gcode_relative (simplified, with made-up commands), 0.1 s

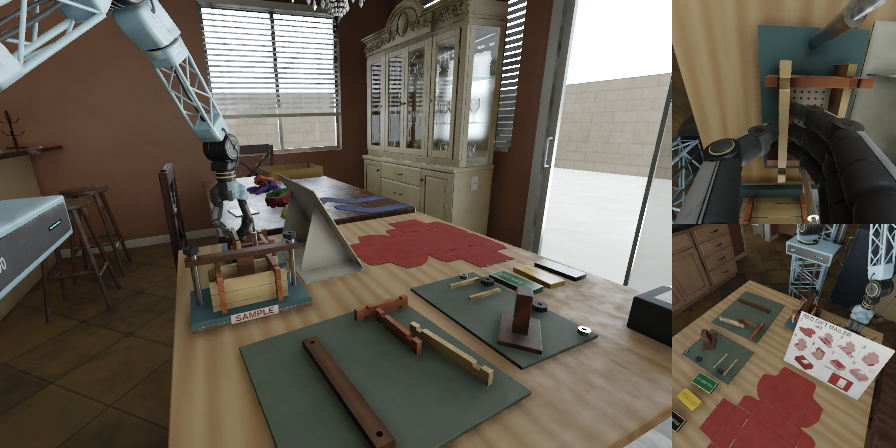R 513 535 102, 3 0 -100, 100 -3 3, 8, tips 0 -17 176, 30 13 179, 0 14 178, -30 14 178. Base. Camera 411 -574 439, 37 88 -29, 92 -40 -4

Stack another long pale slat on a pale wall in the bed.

G91 G1 X-0.1 Y-0.1 Z-2.0 A0.0 B0.0 C0.0 S0.0
